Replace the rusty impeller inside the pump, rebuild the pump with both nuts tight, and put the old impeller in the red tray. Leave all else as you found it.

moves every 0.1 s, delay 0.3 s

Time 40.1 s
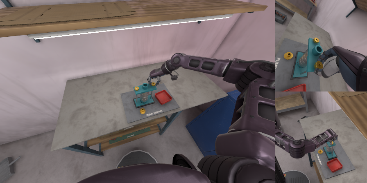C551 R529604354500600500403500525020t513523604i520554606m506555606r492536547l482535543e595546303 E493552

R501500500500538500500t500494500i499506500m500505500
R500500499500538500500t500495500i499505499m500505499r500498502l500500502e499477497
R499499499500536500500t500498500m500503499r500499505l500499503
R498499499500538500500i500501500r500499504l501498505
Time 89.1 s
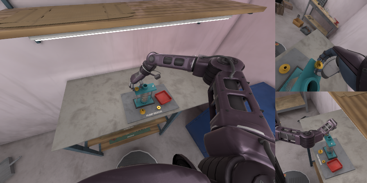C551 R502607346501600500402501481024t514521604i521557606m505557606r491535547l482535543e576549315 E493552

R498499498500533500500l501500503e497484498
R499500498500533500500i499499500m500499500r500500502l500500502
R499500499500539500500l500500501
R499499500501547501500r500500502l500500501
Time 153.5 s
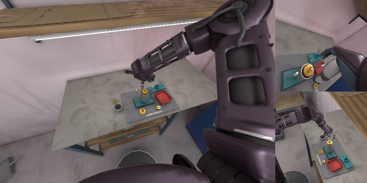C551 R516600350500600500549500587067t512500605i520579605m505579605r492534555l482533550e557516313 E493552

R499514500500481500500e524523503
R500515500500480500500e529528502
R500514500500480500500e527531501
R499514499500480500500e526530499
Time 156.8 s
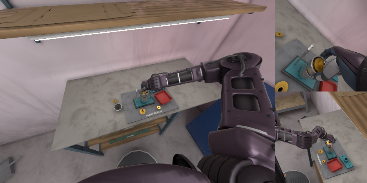C551 R516619350500600500470500595050t513507605i521570605m505569605r492534550l483533546e581545312 E493552

R498470498t503542487r500501499l500501499
R499459498e503474493
R497451496e503468491
R491459486e499475494
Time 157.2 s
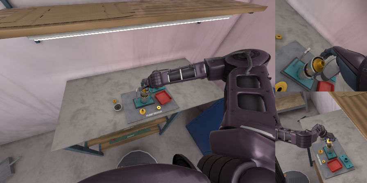C551 R516614350500600500470500595050t513507605i521570605m505569605r492533549l482533544e582541311 E493552

R483476474r500501499l500501499e493484499
R476495464e485492506
R472508458
R470513456
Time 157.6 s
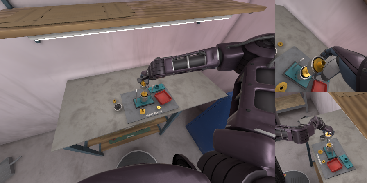C551 R513597347500600500470500595050t512507605i521570605m505569605r492534548l482534544e583531309 E493552

R471516456e462503517
R475525462e459505517
R481535472e466524516
R490544485
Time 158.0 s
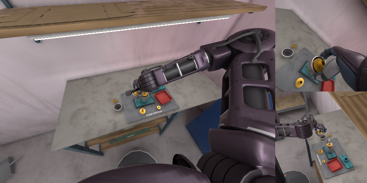C551 R502600330500600500470500595050t512507605i521570605m505569605r492535547l482535543e574530313 E493552

R497550494
R500554498e490544506
R500553499
R499548499
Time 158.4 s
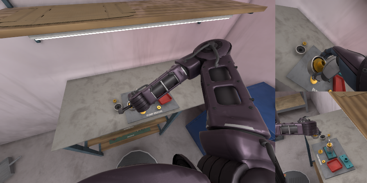C551 R496616320500600500470500595050t512507605i521570605m505569605r492535547l482535543e561539319 E493552

R500541499e495531498
R500530499
R499518499
R499507499
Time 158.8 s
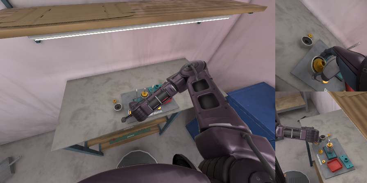C551 R496637320500600500470500595050t512507605i521570605m505569605r492535547l482535543e557557320 E493552

hold
hold
R500499499t503533492i498483497m500484496r500501500
Rt501512499i499494499m500494499
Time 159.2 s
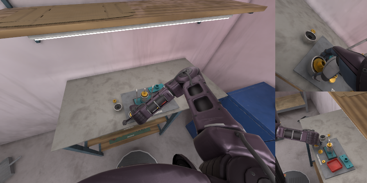C551 R496644320500600500470500595050t512507605i521570605m505569605r492535547l482535543e556563320 E493552

Rt500499500i500501500m500501500r500499500
Rt500497500i500503500m500503500r500499500
Rt500496499i500505500m500505500
R499498499t500489499i500512500m500513500r500500503l500498502
R499493499t500493500i500508500m500508500r500499503l501498503
R499485499t500498500i499502500m500503500r500499506l500499504
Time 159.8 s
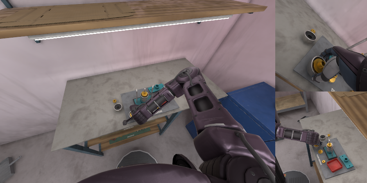C551 R497644320500600500470500595055t512504605i521572605m505571605r492535547l482535543e556564320 E493552

R499471499t500503500e503476503
R499458499l500500501e504465503
R498448499r500500502l501499503
R498444499e505455498
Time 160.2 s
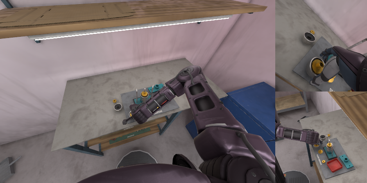C551 R497641320500600500470500595072t512496604i520581605m505580605r492534551l482533546e557561320 E493552

R499442499l500500501e503442495
R500444500500501500500r500500501l500500501e504443491
R505457508499507502500e511461488
R510472516499513505500
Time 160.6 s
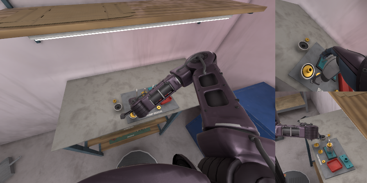C551 R496622320500600500470500595068t512499604i520579605m505580606r492533555l482532549e559546320 E493552

R514487521499517507500
R515496523499519508500
R515501523499519508500
R515502522500519507500
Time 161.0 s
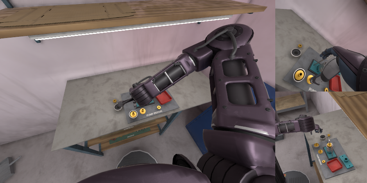C551 R499603324496600499479500598068t512499604i520579605m505579606r492533556l482532550e564528317 E493552

R515501522501519507500e512503496
R515501522502519507500e507495496
R515501521502518507500e505498497
R514502521503518507500e508504498
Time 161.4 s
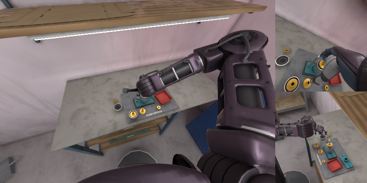C551 R505602333485599501506500600068t512499604i520579605m505579606r492533556l482532550e572532314 E493552

R515505521503519507500
R514510519503518507500
R510527514503513505500
R505543508502507502500
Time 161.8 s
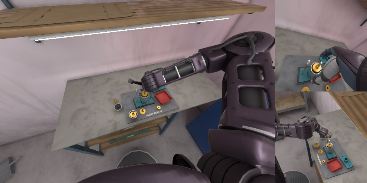C551 R511603343476597508533500595068t512499604i520579605m505579606r492533556l482532550e575532313 E493552

R501548503501503501500
R499542500
R499531498
R500520498
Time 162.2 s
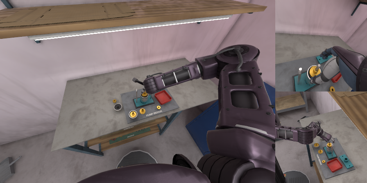C551 R516614350471594517550500587068t512499604i520579605m505579606r492533556l482532550e576542315 E493552

R500509499
hold
hold
hold
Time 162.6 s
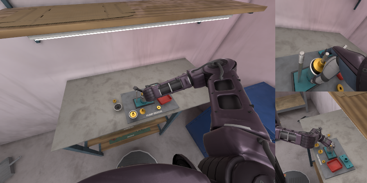C551 R516628350471594517551500586068t512499604i520579605m505579606r492533556l482532550e574552316 E493552

Rt500507501i500495500m500496500
hold
Rt500506500i500495500m500495500
Rt500499500i500495500m500495500
Ri500495500m500495500
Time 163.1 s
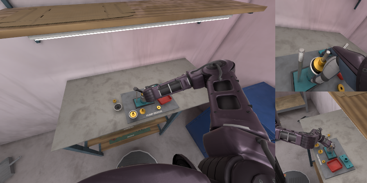C551 R516629350471594517551500586062t512502605i520576605m505577606r492533556l482532550e574553316 E493552

Ri500495500m500495500
Ri501500500m500495500
Rt500499500i500501500m500495500
Rt500506500i500497500m500497499
Rt501524498i499488499m500490497r500500498l500501498
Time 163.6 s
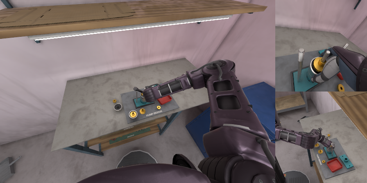C551 R516629350471594517551500586055t512502605i520570605m505570606r492533556l482532550e574553316 E493552

Rt503539493i498481497m500482495l500500498
Rt503542490i498480496m499480494r500500497l501500498
R499497499t503542489i498478495m499477493l501500498
R499494499r500500498
R499492499r500500498l500500498e501492500
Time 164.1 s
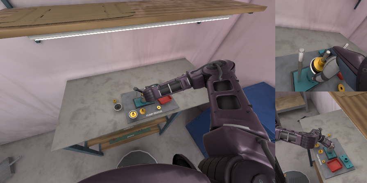C551 R516629350471594517551500586050t513505605i520568605m505569605r492534554l482533548e574553316 E493552

R499490499r500500498l500500498
R499488499
R499486498r500500498l500500498
R499480499
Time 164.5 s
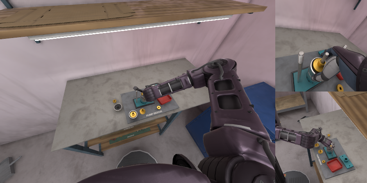C551 R516627350471594517551500586050t513506605i520567605m504568605r492533551l483533546e574552316 E493552

R499474498
R499471498t504542488r499501499l500501499e504481497
R499468498e505478496
R500462498e506475494
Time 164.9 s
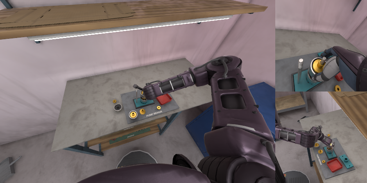C551 R516622350471594517551500586050t511505605i520567605m504568605r492533549l482533544e575549315 E493552

R500457498
R495455495500499500500r500501499l500501499e500468493
R486458491500497500500e491464495
R473473487500493499500e481471501
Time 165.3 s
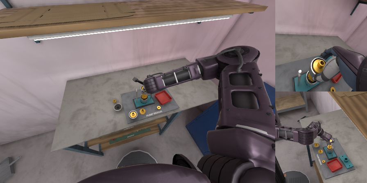C551 R516608350470594518551500586050t511506605i520567605m504568606r491534548l482534543e577541313 E493552

R460492481500489499500e468479507
R453506476500487500500e461490511
R451510474500486500500e460500512
R460520478499489500500e466514513
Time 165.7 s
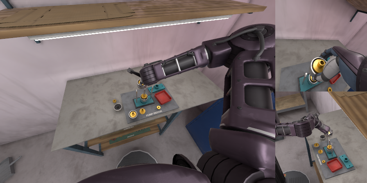C551 R508595346470594516545499589050t511506605i520567605m504568606r492535548l482535542e574528312 E493552

R475535486500493500500e473525513
R487548493500496501500e481536512
R495553497e491544510
R500554499
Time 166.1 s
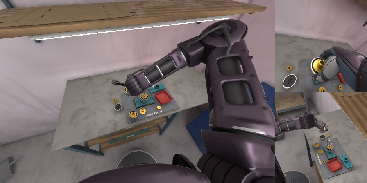C551 R491602337468594510529500596050t511506605i520567605m504568606r492535547l482535542e558527317 E493552

R501555499
R500553498
R500547498t506542489i498478495r500501499e499545497
R500537499e502539495
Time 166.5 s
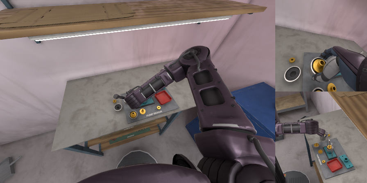C551 R489624336467594509526500596050t511506605i520567605m504568606r492535547l482535542e552545321 E493552

R501524499e503528495
R500512499
R500504499
Rt502542488
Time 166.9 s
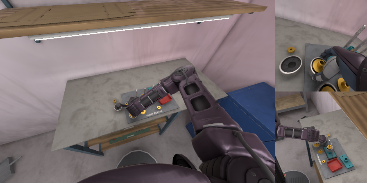C551 R489642336467594509526500596050t514505605i520567605m504568606r492536547l482535542e551563320 E493552

hold
hold
R499499499t500523497i499489498m501489497
Rt501500500i500500501m500499500
